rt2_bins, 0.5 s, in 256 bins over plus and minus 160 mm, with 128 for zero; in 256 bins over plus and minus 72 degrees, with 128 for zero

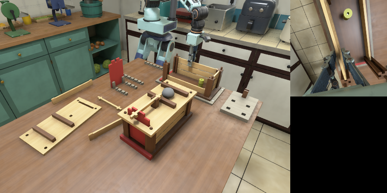R 349 556 130, -1 0 -100, 100 1 -1, 21. Base. Camera 1322 980 625, -62 -50 -60, -63 77 0

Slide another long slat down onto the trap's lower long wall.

0 133 116 160 128 128 128 200 128 128 128
